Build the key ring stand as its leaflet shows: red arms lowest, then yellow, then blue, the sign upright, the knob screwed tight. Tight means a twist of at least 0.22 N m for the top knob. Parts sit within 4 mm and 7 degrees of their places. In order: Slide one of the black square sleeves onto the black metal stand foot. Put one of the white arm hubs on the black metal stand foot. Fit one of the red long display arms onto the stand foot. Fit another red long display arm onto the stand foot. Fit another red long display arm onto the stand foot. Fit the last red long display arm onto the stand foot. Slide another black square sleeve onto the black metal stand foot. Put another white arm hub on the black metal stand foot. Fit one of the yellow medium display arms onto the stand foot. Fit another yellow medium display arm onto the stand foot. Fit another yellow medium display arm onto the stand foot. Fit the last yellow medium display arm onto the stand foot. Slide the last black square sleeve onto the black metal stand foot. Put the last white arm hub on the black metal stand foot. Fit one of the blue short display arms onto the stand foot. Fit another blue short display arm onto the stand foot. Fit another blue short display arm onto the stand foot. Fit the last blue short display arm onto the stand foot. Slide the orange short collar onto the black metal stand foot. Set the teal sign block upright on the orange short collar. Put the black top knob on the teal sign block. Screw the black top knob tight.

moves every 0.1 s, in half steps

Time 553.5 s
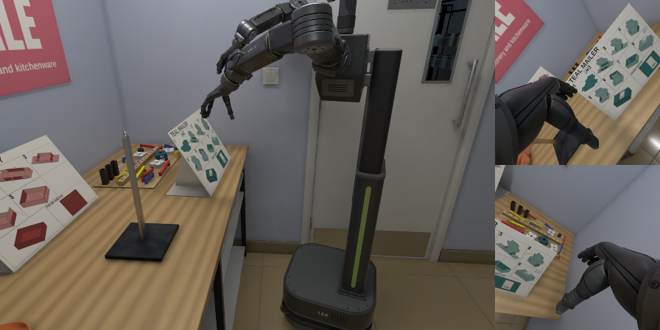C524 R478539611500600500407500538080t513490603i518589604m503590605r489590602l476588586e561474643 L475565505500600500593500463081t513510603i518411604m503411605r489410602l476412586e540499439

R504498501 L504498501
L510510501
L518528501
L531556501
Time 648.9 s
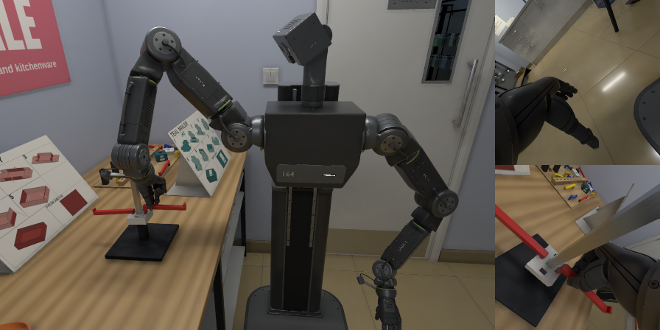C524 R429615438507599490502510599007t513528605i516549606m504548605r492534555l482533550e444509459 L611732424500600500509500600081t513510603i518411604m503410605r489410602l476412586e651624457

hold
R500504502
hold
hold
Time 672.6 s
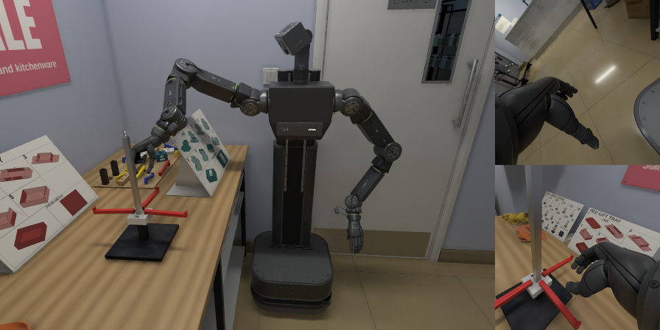C524 R416596463501588452406485471023t513521604i520557606m505557605r492534555l482533550e437535559 L622732538500600500510500600081t513510603i518411604m503410605r489410602l476412586e661624570

R480464539499452516500e484506583
R478468541501454516500e494496572
R478472541501454516500e505480560
R476476540503454515500e516464546
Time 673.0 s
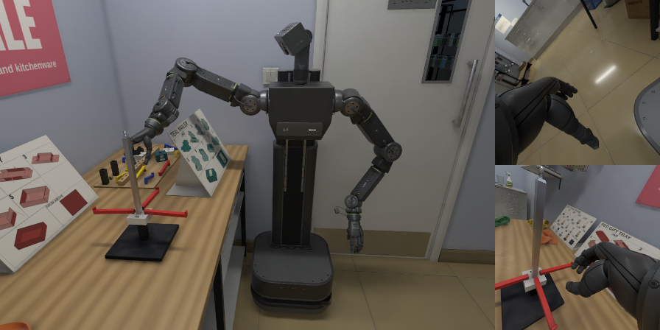C524 R413592469506588453418477447023t512521604i520557606m505557605r492534555l482533550e435534572 L622732538500600500510500600081t513510603i518411604m503410605r489410602l476412586e661624570

R476478542505454515500e527446528
R473480544505454515500e544426504
R473482544505454517500e559412477
R473484544505456517500e566412454
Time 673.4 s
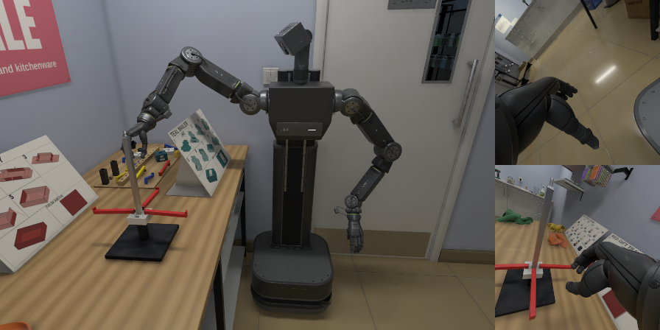C524 R409589476509590458437473428023t512521604i520557606m505557605r492534555l482533550e441524574 L622732538500600500510500600081t513510603i518411604m503410605r489410602l476412586e661624570

R477486545507454518500e561428447
R479490545507454518500e543454455
R479494547509454516500e523478474
R478498549509454516500e504496491
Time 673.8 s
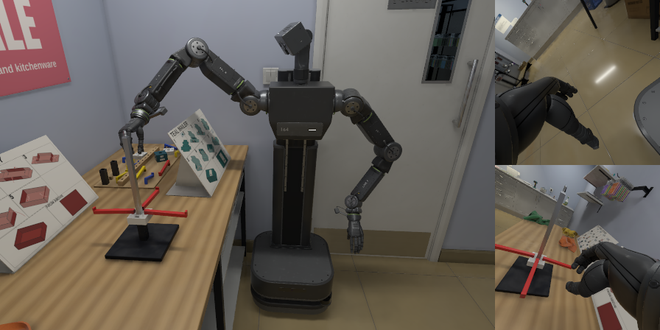C524 R405588483510593464460471413023t512521604i520557606m505557605r492534555l482533550e448516567 L622732538500600500510500600081t513510603i518411604m503410605r489410602l476412586e661624570

R478502553511454516500e496506499
R479504555511456516500
R482506554511458516500
R482508552511460514500
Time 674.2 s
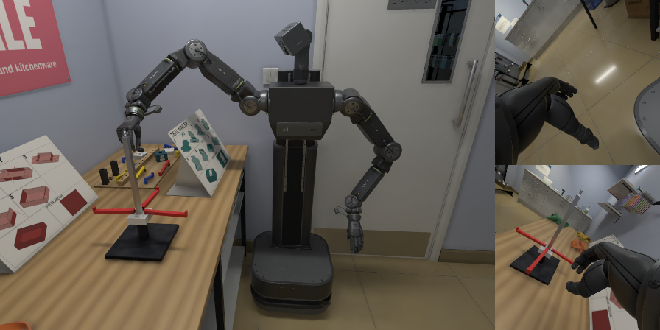C524 R402589491510595472484474405023t512521604i520557606m505557605r492534555l482533550e447517568 L622732538500600500510500600081t513510603i518411604m503410605r489410602l476412586e661624570

R485508546510464514500
R486508540508470512500
R493506527507478507500
hold
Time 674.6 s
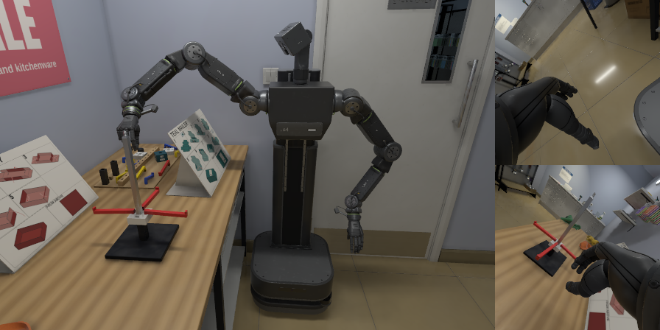C524 R400590497508597478501477403023t512521604i520557606m505557605r492534555l482533550e446519568 L622732538500600500510500600081t513510603i518411604m503410605r489410602l476412586e661624570

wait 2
R502498502
hold
R501498504
R497502514501492504500
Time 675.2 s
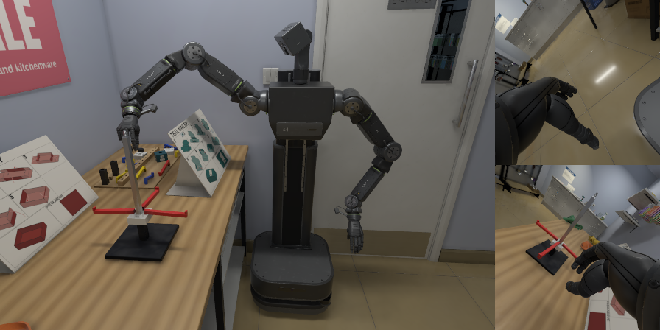C524 R399591498508597479503478402023t512521604i520557606m505557605r492534555l482533550e445519568 L622732538500600500510500600081t513510603i518411604m503410605r489410602l476412586e661624570

R495506528504482509500
R490512543508470512500
R488516555511462514500
R486522564513458515500
